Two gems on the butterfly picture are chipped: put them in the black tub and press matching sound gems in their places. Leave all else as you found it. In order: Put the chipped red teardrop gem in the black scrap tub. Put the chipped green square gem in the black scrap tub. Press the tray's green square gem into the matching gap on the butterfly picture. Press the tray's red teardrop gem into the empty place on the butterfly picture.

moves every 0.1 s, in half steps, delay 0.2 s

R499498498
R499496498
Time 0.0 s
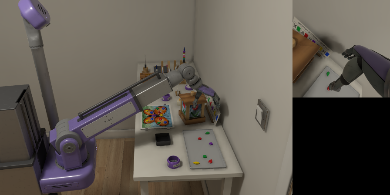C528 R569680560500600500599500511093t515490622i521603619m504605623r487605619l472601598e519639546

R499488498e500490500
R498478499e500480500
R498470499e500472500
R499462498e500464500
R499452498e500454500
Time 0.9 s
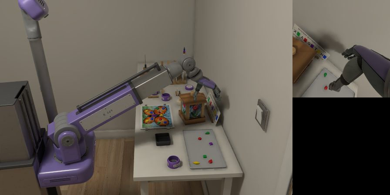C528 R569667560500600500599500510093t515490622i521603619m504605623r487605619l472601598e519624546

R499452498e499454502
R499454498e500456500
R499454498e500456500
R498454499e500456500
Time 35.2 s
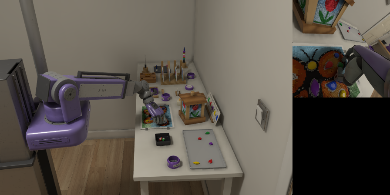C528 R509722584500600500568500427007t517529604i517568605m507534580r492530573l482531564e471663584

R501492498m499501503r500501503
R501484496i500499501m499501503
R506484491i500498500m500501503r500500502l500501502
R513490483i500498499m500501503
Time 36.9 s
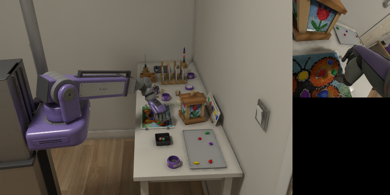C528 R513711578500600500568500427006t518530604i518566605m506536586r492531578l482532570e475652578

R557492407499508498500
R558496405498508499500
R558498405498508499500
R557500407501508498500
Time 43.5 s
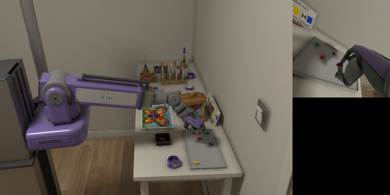C528 R550704531500600499599500486000t518534604i519560604m507533570r492528564l483531557e499648527

R455506587504416501500
R451504586504416501500
R447502585504416501500
R443498584502416501500
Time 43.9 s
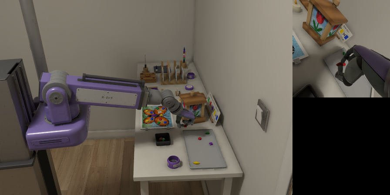C528 R540705551500600499589501546000t518534604i519560604m507533570r492528564l483531557e494649530

R441494584502416501500
R443494584503416503500
R447494583503416503500
R453496587503416503500
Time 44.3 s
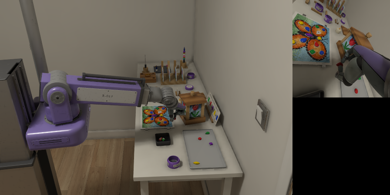C528 R527705571501600499540501592000t518534604i519560604m507533570r492528564l483531557e495648538

R459500593501416502500
R467504595501416502500
R471510598501418502500
R474516601501424502500
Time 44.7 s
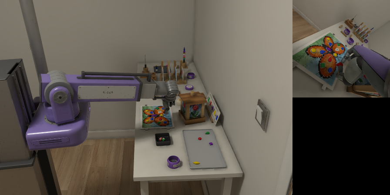C528 R519705588501600499487501599000t518534604i519560604m507533570r492528564l483531556e501648549

R479526596501440502500
R482538584501462502500
R486544561501480502500
R493540533
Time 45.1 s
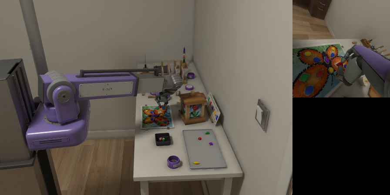C528 R513710611501600500440501580000t518534604i519560604m507533570r492528564l483531556e512654578

R499528512
R498512501500500500500
hold
hold
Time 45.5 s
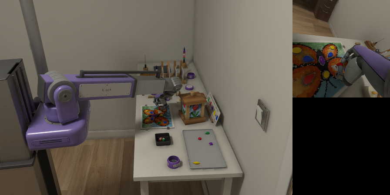C528 R512717616500600500437500578000t518534604i519560604m507533570r492528564l483531556e512660583

R501498498
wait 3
R501498498
hold
hold
R499498498
R499500498
R499508498
R499516498500502500500
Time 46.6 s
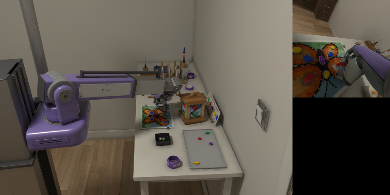C528 R513717615500600500437500578000t518534604i519560604m507533570r492528564l483531556e513660583

R499518498
R499518498
R499512498
R499506498
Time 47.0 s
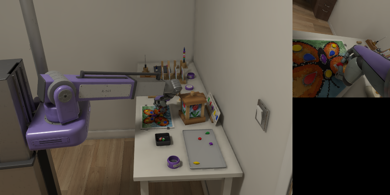C528 R512720615500600500438500578000t518534604i519560604m507533570r492528564l483531556e513662583

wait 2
Rt499502498i500497499r500500499l500500501
Rt501500500i501500500r500500501l500500501
Rt500499500i500501500r500500501l501500500
Rr500500499l501500500
R499500498t500498500i499502500r500500499
Rt500498500
Rt500495501i499506502
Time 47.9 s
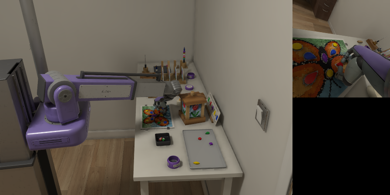C528 R512722615500600500438500578000t518533604i519560604m507533570r492528565l483531556e513664583

Rt500496500i499506502
Rt500498500
Ri500504501
hold
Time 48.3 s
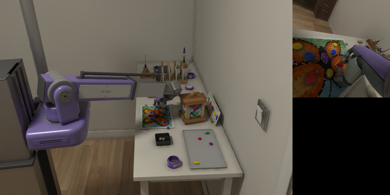C528 R512722615500600500438500578005t518529605i518566605m507533570r492528565l483531556e513664583

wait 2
R500498500
R498492499
R498484499
R493482504i500499500m500501506r500500503l499500504
R487490511i500498500m500502511r499501506l499500505
